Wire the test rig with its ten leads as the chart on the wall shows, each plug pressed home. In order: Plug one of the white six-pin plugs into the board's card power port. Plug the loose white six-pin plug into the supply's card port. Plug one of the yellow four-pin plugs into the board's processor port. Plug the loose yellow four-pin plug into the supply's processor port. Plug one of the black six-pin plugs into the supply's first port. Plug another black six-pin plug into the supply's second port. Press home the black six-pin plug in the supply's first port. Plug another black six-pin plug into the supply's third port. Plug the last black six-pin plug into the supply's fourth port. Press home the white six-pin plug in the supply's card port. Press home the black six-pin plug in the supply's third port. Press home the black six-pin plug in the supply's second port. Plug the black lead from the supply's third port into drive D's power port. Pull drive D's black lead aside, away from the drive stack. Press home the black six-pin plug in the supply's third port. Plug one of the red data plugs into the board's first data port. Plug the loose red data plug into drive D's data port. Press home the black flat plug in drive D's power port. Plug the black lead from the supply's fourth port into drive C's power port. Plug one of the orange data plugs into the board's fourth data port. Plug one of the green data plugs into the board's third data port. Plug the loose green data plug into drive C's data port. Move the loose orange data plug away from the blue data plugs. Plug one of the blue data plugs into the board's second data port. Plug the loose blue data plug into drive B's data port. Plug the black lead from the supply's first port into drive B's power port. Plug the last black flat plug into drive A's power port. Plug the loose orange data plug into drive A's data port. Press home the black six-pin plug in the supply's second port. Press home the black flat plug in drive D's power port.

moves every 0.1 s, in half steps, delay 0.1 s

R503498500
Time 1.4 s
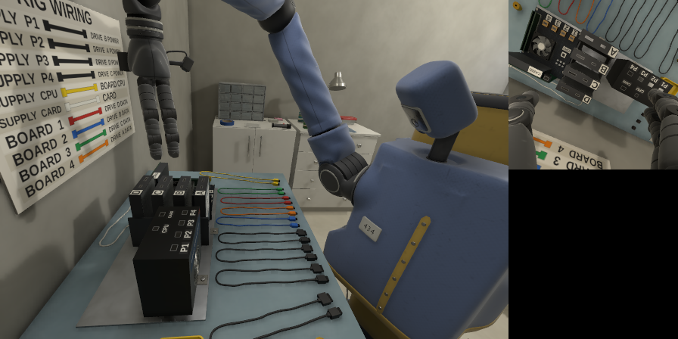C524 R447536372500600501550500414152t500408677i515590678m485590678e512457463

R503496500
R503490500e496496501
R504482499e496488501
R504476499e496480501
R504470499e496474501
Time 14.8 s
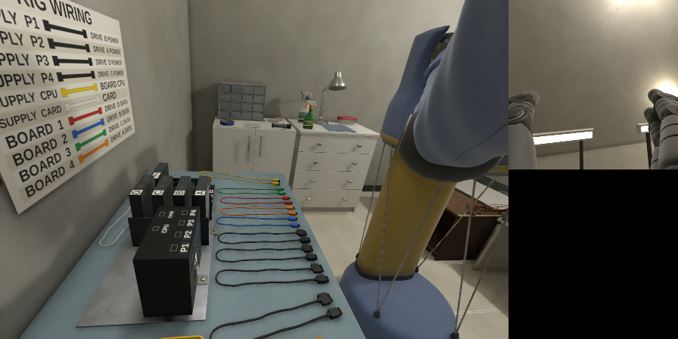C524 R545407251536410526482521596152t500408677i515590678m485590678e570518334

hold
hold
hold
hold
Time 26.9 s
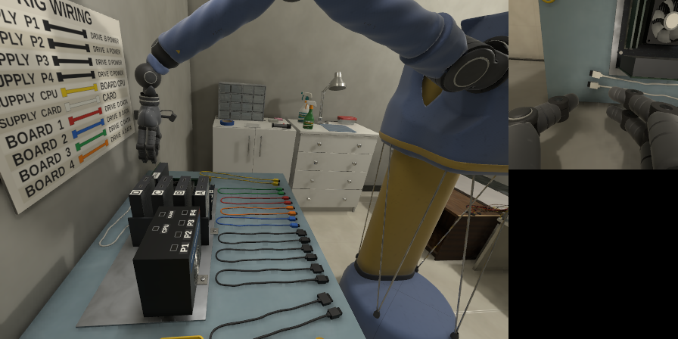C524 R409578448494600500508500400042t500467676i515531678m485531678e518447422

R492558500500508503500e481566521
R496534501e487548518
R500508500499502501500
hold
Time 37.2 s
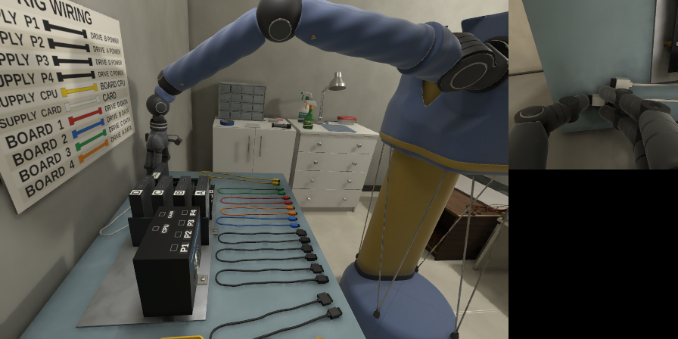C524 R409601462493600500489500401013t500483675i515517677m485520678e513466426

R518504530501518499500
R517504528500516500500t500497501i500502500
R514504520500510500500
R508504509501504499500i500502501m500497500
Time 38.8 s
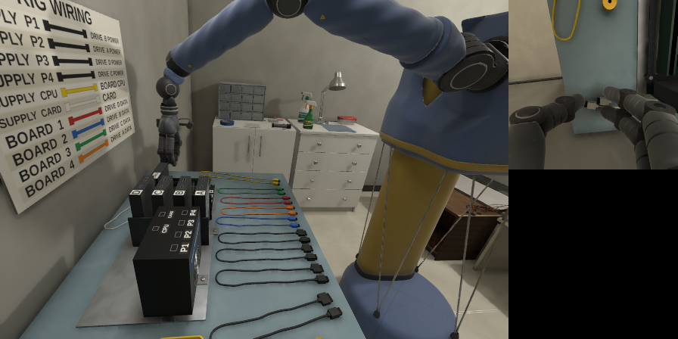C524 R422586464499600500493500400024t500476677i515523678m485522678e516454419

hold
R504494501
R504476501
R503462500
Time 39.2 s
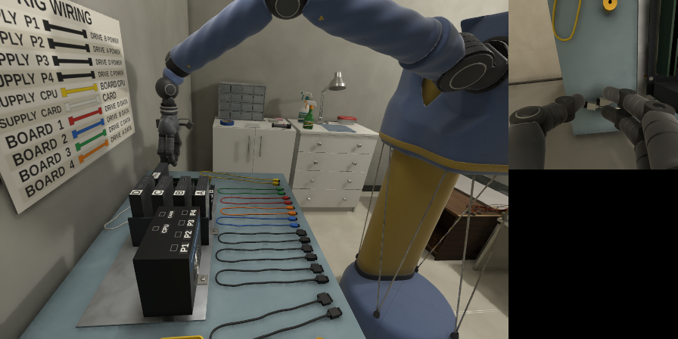C524 R422586464500600500493500400024t500476677i515523678m485522678e516454420

R503470500
hold
hold
hold
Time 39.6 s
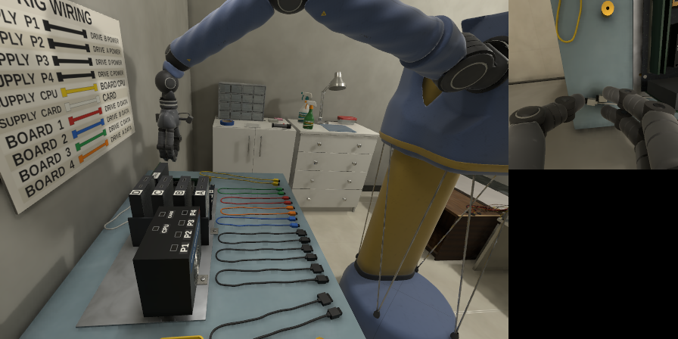C524 R422581463500600500493500400024t500476677i515523678m485522678e517452419

Rt500499500i500501500
Rt500490503i500510503m500510503
Rt500471507i500532506m500532506
Rt500447504i500547504m500547504
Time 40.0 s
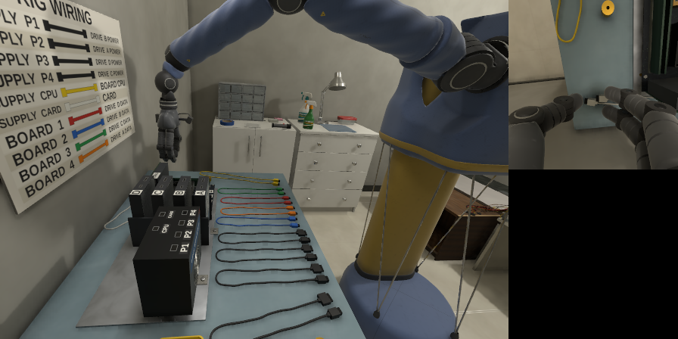C524 R422581463500600500493500400036t500470679i515529680m485528680e517452419

Rt500445497i500555497m500555497
Rt500463493i500538494m500539494
R501496501t500482494
hold
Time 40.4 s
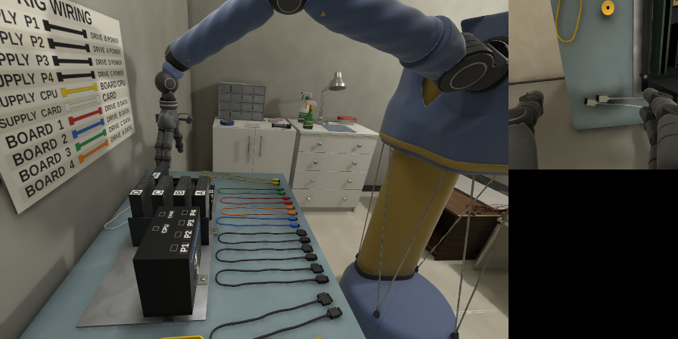C524 R422582463500600500493500400152t500412678i515586680m485587680e517452419

hold
R504496501500466500500t500503499i500497499m500496499
R504496501500434500500t500512500i500489500m500488500
R501498501501422501500t500512500i500489500
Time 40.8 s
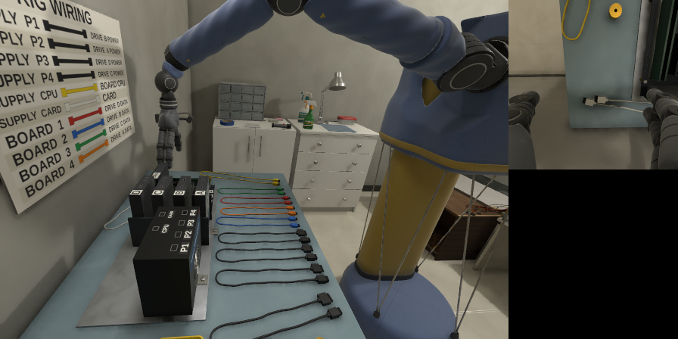C524 R422581463500600500510500401152t500411677i515587678m485587679e517452419

R501498501501420501500t500511500i500489500m500490500
R501496501500420500500t500507499i500489499m500490499
R503496500500420500500t500506499i500489499m500490499
R503496503500420500500t500506500i500489500m500490500
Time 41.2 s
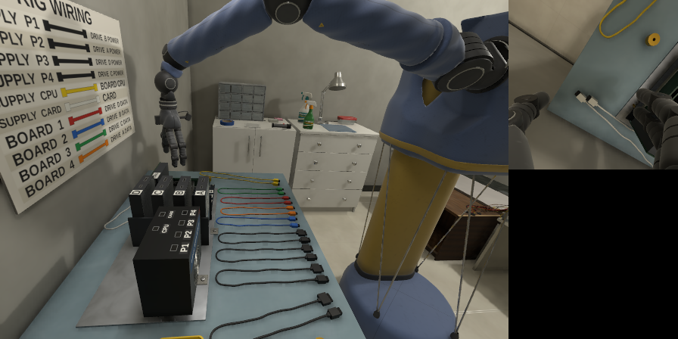C524 R422581463500600500565500424123t500425677i515571678m485571678e516457416

R503496503500420500500t500507500i500488500m500488500
R504498501500420500500t500508500i500487500m500488500
R503498500499422501500t500508500i500488500m500489500
R503496503499422501500t500509500i500488499m500488500
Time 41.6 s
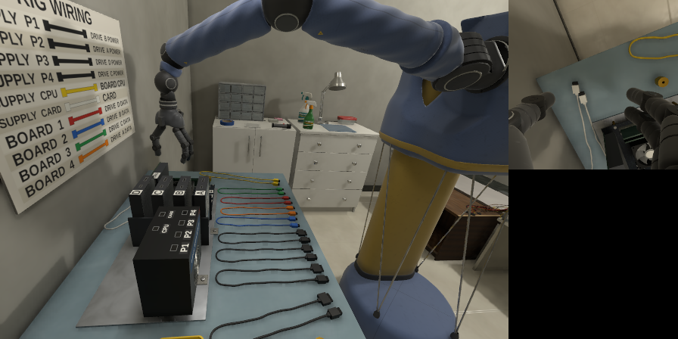C524 R422581463500600501597500475101t500434676i515556678m485558678e516461413

R503496503500420500500t500509500i500488493m500488496
R504496501500420500500t500509500i500488488m500488491
R503496500500420500500t500509500i500487484m500487484
R501498501500420500500t500510499i500489489m500488486
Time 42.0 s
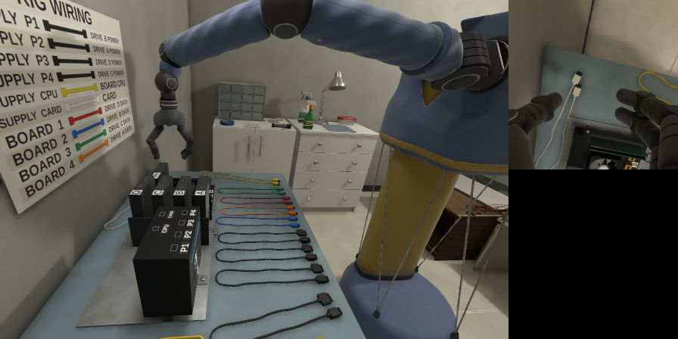C524 R422581463500600500594500534073t500445676i515539668m485541672e516465412

R501498501500422500500t500512491i500489494m500489491
R503496500500422500500t500512487i500492499m500490497
R504496501500420500500t500512485m500494500
R504496501500420500500t500511490i500497500m500496500
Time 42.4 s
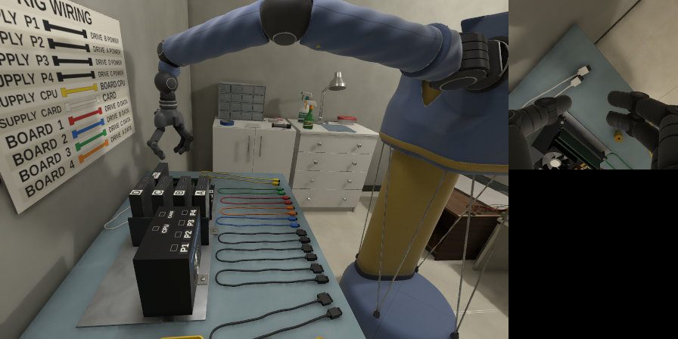C524 R422581463500600501558500581044t500460666i515527660m485527660e516469411

R503496503500420500500t500508495
R501496501499420501500t500506499
R501498501497420500500t500505500
R504498501500420500500t500499500i500499499m500498499
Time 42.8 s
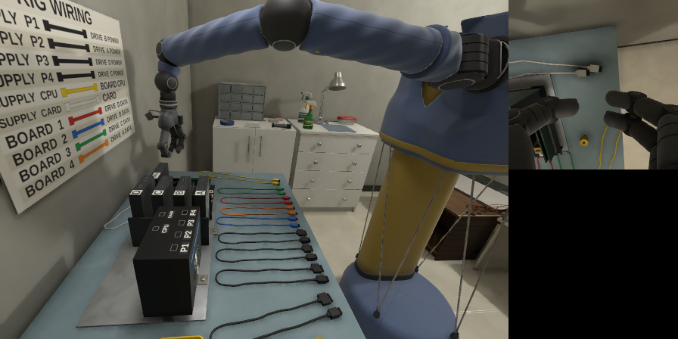C524 R422581463499600500501500600032t500471659i515525660m485525660e516472410

R503498503500422500500t500502500i500499500m500499500
R504496501500422500500t500502500i500499500
R503498503500420500500i500501500
R501496501500420500500i500501500
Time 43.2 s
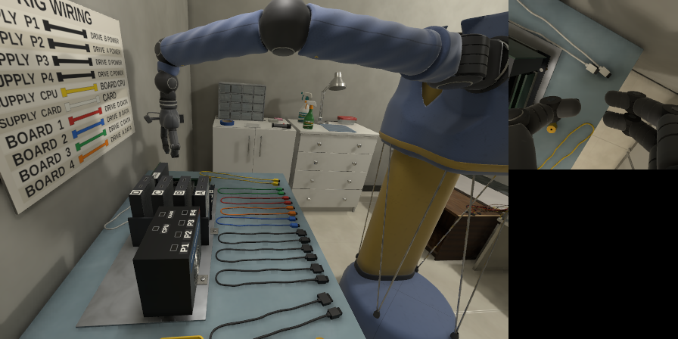C524 R422581463500600500445500583029t500473659i515524660m485524660e515475409

R503496503500420500500
R504498501500420500500
R504498501500426500500
R504496501500454500500
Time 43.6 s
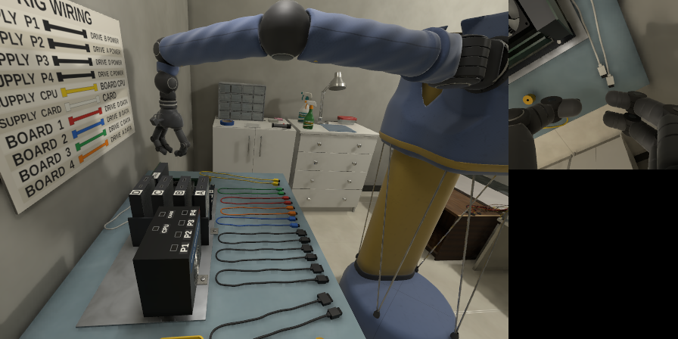C524 R422582463500600500407500537028t500474659i515525660m485524660e515477409

R503496503500484500500
hold
hold
R483528508496490501500
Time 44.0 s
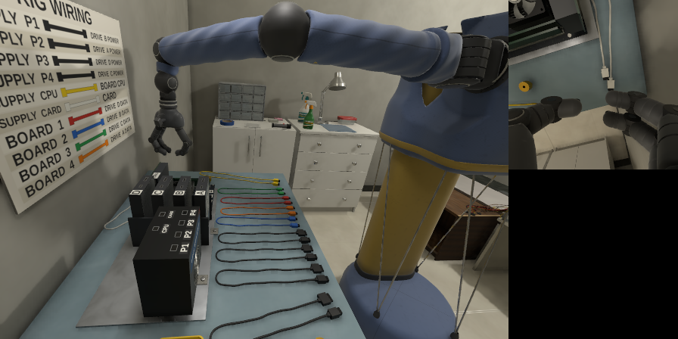C524 R422581463500600500403500524028t500474659i515525660m485524660e515478409

R462558512493480501500
R453572518492476500500
R457564514493476501500
R474536508496486504500
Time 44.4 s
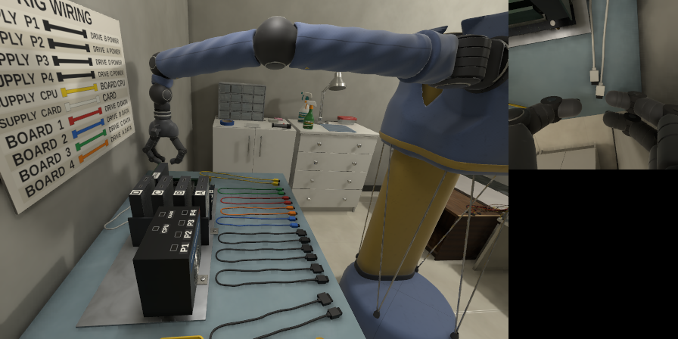C524 R414594466501600496401501510028t500474659i515525660m485524660e512482424

hold
hold
R503496497
R503504500t500503500i500500501m500498500
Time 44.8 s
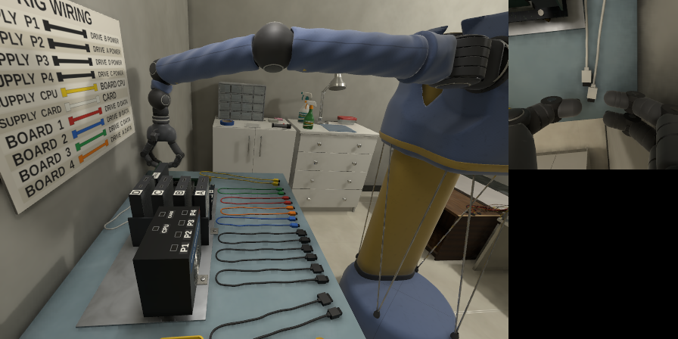C524 R412597466499600495400499506027t500474659i515523660m485524660e511485430

R504530501t500502499i500499500m500498499
R506554500500502497500t500505497i500496498m500496498
R506546489t500508496i500493497m500493497
R505520479
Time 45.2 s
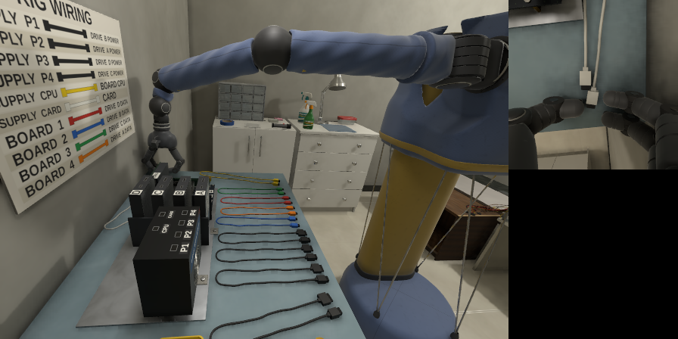C524 R412605466500600495400500507021t500478657i515521659m485521659e511486433

R505504476t500497503i500503502m500502502
R504502482m500505503
Rt500494504m500506504
R503504494t500495502i500504501m500506503
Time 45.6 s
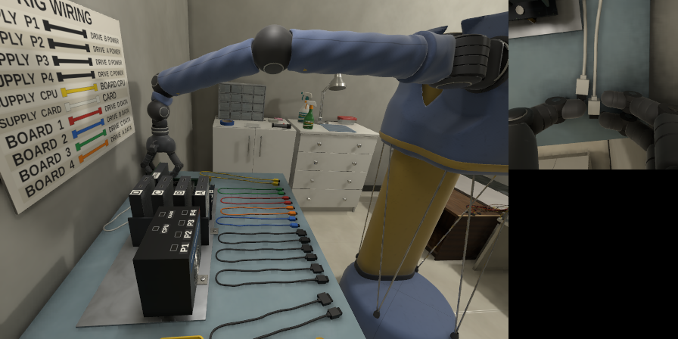C524 R412607462500600495400500507018t500479657i515520659m485519658e511486431

Rt500496502i500504501m500506503
Rt500496502i500505501m500507504
Rt500496503
R503502494499492499500i500505502m500507505
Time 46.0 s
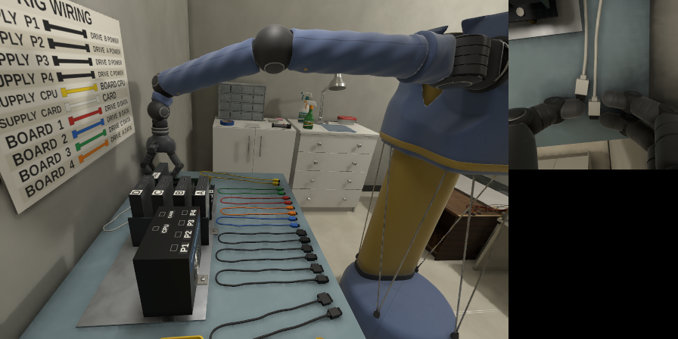C524 R412607462499600495400500507020t500478657i515520659m485520658e511486431

R502496493499480499500t500495503i500506502m500508505
R502496490499478499500m500508505
R502498487t500497502
R502502487
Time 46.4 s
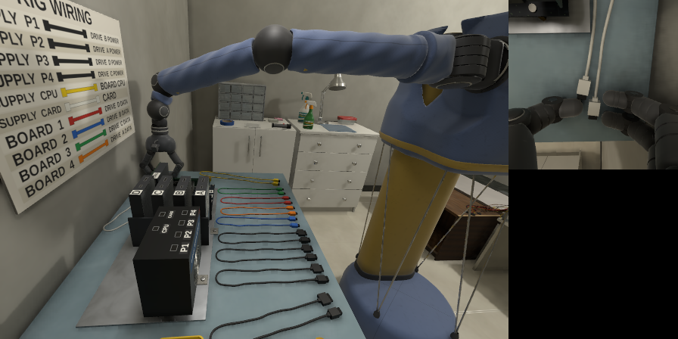C524 R412606462500600495400500497025t500474659i515522661m485523660e511486431

R500506489t500499501
R502508490t500500501i500505500
hold
Rt500501501i500505500
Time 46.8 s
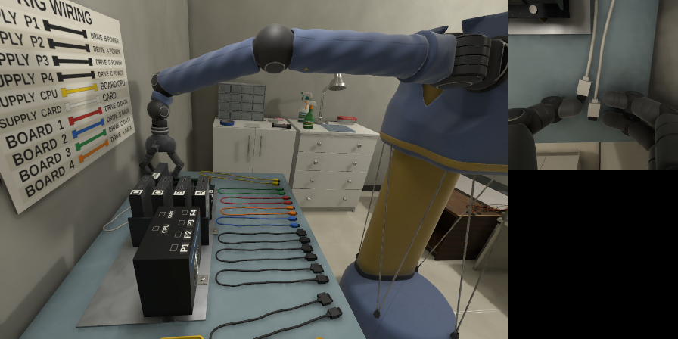C524 R412606462499600495400499497026t500474659i515522660m485524660e511486430

Rm500504503
Rt500502500
hold
Rm500503503
Rt500501501i500506501
Rm500503504
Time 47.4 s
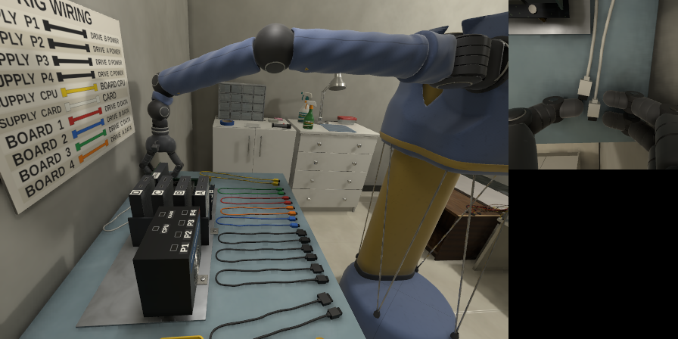C524 R412606461499600495400498497024t500476659i515522660m485523660e511485430

R502500490
R502496490
Rm500503503
R502500490t500501500m500503503
R502504490t500500499i500507500
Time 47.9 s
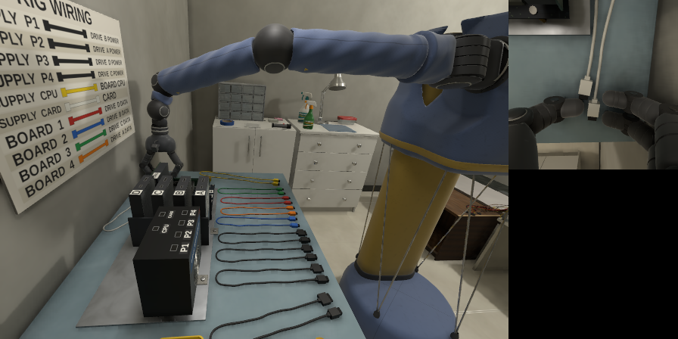C524 R412606461499600495400499497023t500477660i515521660m485523661e511485430

R502508490i500508500
hold
Ri500508501m500502503
hold
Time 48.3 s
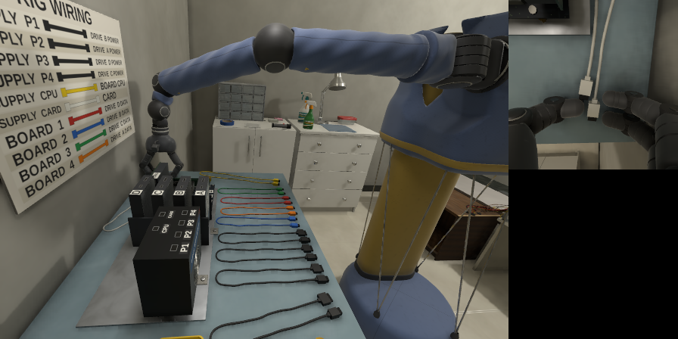C524 R412606461498600495400498497023t500477659i515521659m485523660e511485429

Ri500509501
hold
R502500490i500509502
R502496490
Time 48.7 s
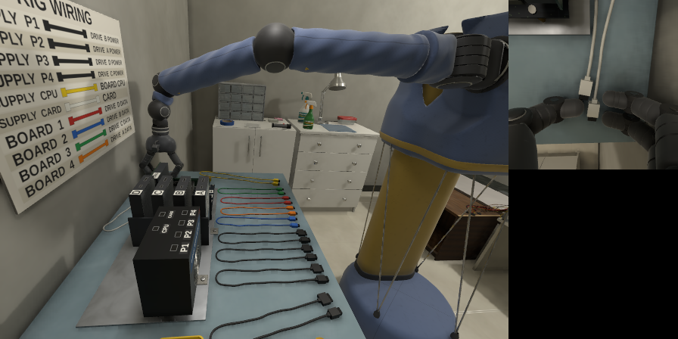C524 R412606461498600495400498497023t500477659i515521659m485523660e511485429

Ri500510502
R502498490
R502502490
R500506492
R500508492
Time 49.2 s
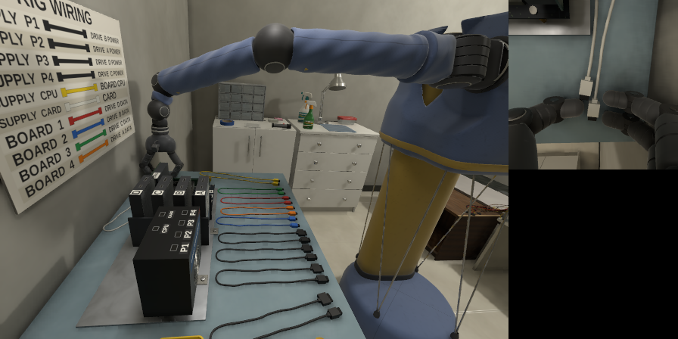C524 R412606461499600495400498497023t500477659i515522660m485523661e511485429

Rm500502502
hold
R502506490i500510500
Rm500502503
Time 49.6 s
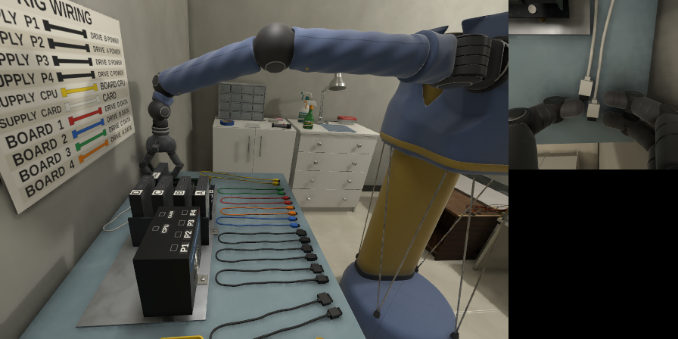C524 R412606461498600494400497497023t500477658i515522660m485522660e511485429

R506500494
R509496497
R509498494
R507500487i500508501m500500502
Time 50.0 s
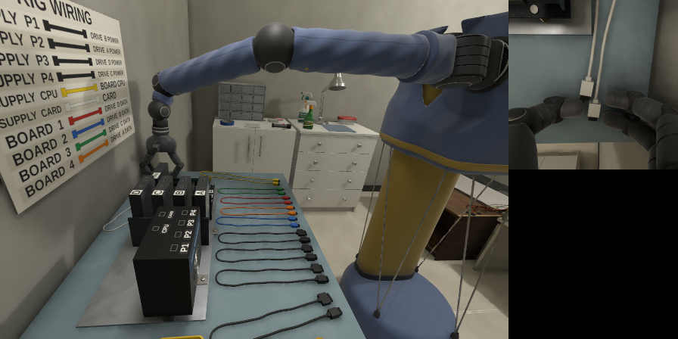C524 R412606461498600495400498496024t500477659i515523660m485524661e512485428

R506504489
R503508492i500505501m500499502
Ri500504501
Ri500503501m500500502
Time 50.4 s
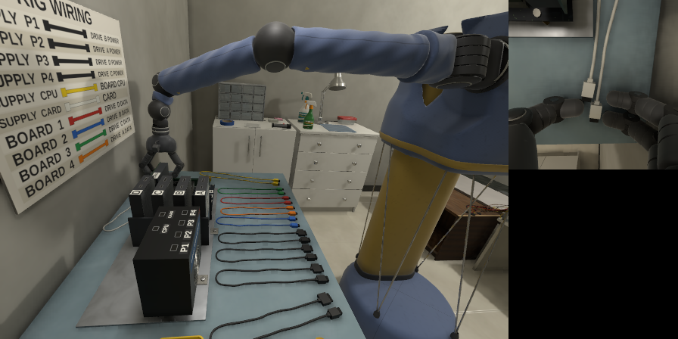C524 R412606461498600495400498496026t500476659i515526660m485523661e512485428

Ri500502501m500500502
Ri500501500
R506506494
R506502497i500500499
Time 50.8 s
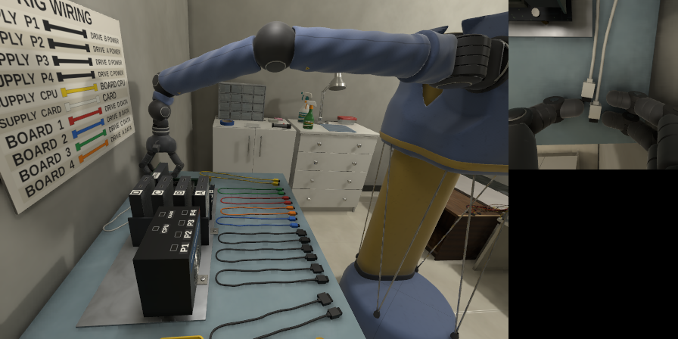C524 R412606461498600495400498496025t500476659i515526661m485522660e512485427

R506496500m500500501
R506496494i500499500
R504498490
hold
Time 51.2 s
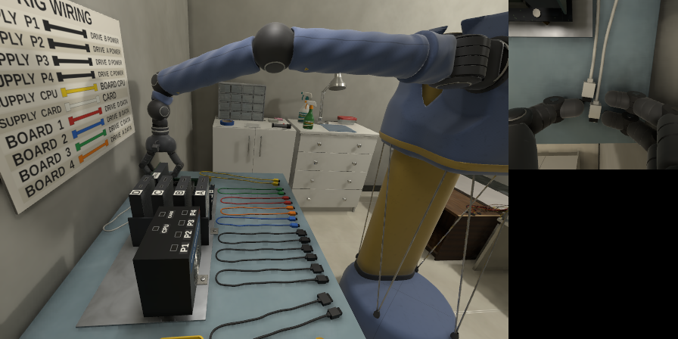C524 R412606461499600495400499496024t500476659i515524660m485522661e512485428

hold
R504502499i500501500
R503504500
Rm500501500
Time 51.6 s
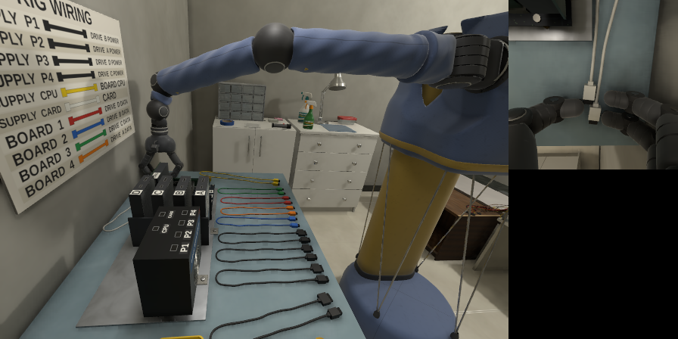C524 R412606460500600494400499496023t500476659i515523660m485522661e511485428

Ri500501500
hold
hold
R506490500
R507480499
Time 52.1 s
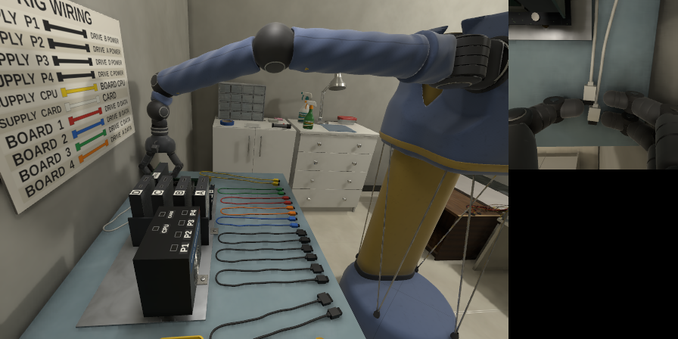C524 R412606460499600494400499496023t500477659i515522660m485521660e512485428

R514476497492500497500
R523478497484500498500
R528488500480500497500
R527496499479500498500i500499500
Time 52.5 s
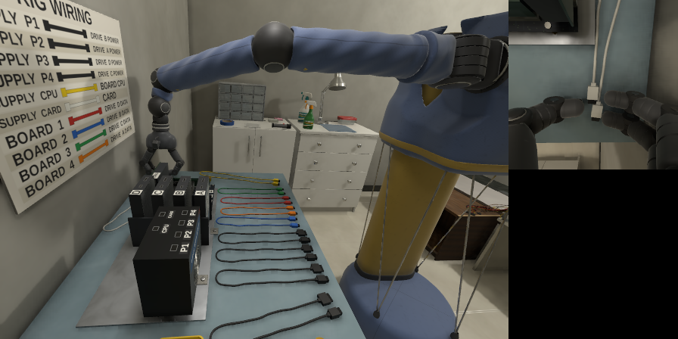C524 R414602459500599489400499496024t500477659i515523660m485523661e512484428

R518504502484500498500m500499500
R508506500
R506504500
Rm500501501
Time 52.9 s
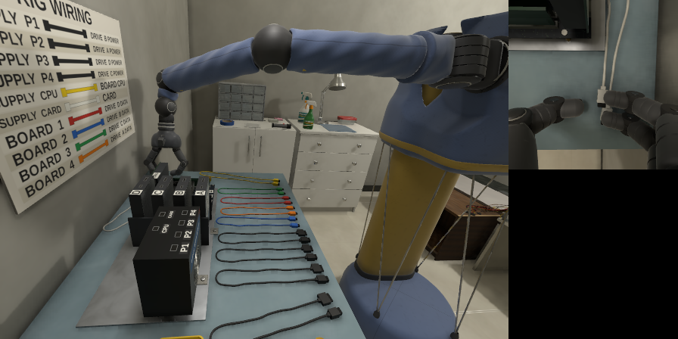C524 R417603459501598479400500496023t500477659i515522660m485521659e511485432

hold
hold
R507500510m500502502
R511500520m500503503
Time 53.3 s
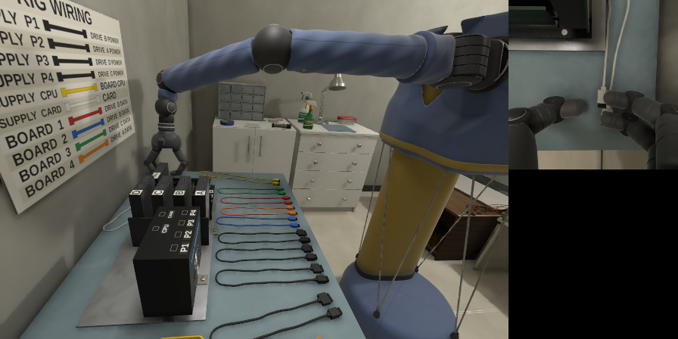C524 R417603459501598479400500496022t500477659i515522660m485521659e511485432

R511500526
R511500526
R508498523501500499500m500503502
R505492517504502499500
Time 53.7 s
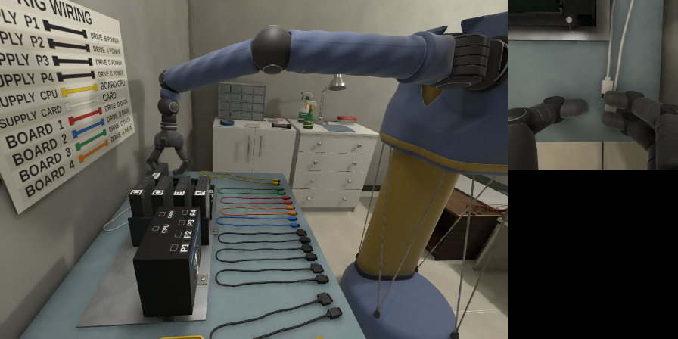C524 R418603463501598479400500496023t500477659i515522660m485522660e511486434

R498482507511504500500m500500499
R492474500516506502500m500498499
R489472494518508502500
R489474497518508499500
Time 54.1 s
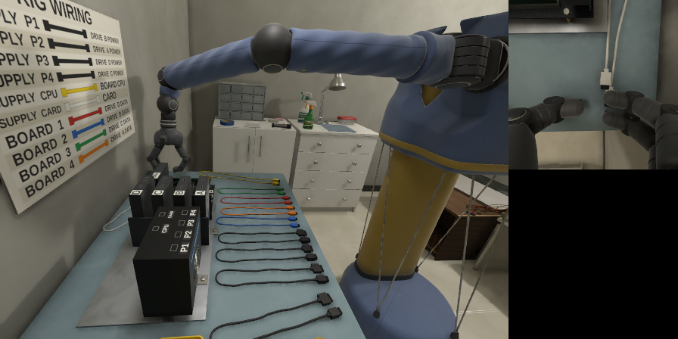C524 R417600465500599486400500499024t500477659i515522660m485523661e511485430

R493482498513506499500
hold
hold
hold
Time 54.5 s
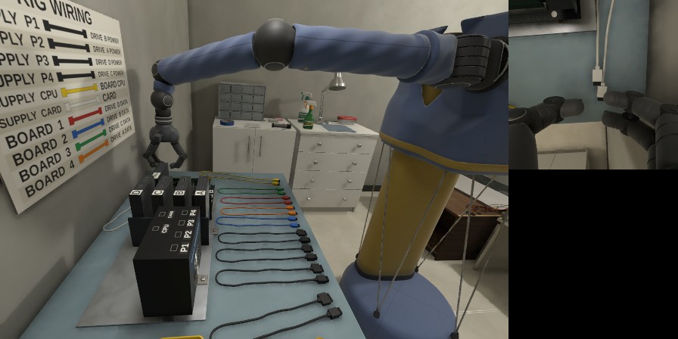C524 R415597465500600495400500503023t500477659i515522660m485522660e512483426

hold
hold
R506498500
hold
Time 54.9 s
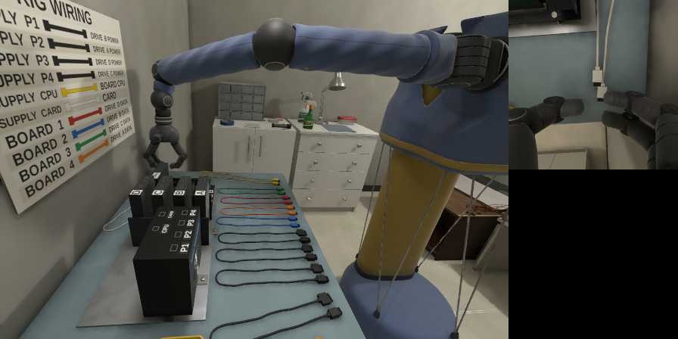C524 R415597465500600495400500503023t500477659i515522660m485522660e512483425

hold
R504496501
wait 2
R502504482484498501500
R500510463467496501500
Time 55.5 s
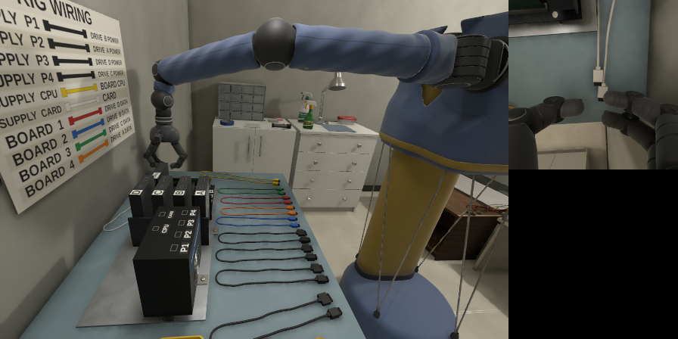C524 R415597465500600495400500503023t500477659i515522660m485522660e512483425

R499514459462494501500
R500512460463494500500
R502512473475498500500
R504514487486500500500
